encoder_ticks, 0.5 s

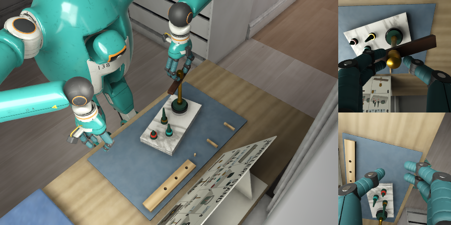R joints 79 81 -58 119 96 -91 -139, 404 -273 223, 0 0 -100, -96 -28 0, 32, tips 0 -25 145, 12 24 147, -12 24 146. L joints 101 58 -73 117 -80 88 166, 392 112 245, 1 0 -100, 8 100 0, 29, tips 0 24 145, 12 -23 147, -12 -22 146. Torso joints 469. Base. Camera 915 -479 980, -45 45 -77, 73 69 -2
2952,2964,1384,3400,3146,1013,465,32,0,-25,145,12,24,147,-12,24,146,3202,2712,1212,3382,1139,3052,3941,29,0,24,145,12,-23,147,-12,-22,146,469,0,0,2048

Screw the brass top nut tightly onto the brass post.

2952,2964,1384,3400,3146,1013,465,33,0,-25,145,12,24,146,-12,24,146,3199,2708,1216,3379,1137,3059,3868,17,0,17,145,12,-17,147,-12,-16,146,469,0,0,2048
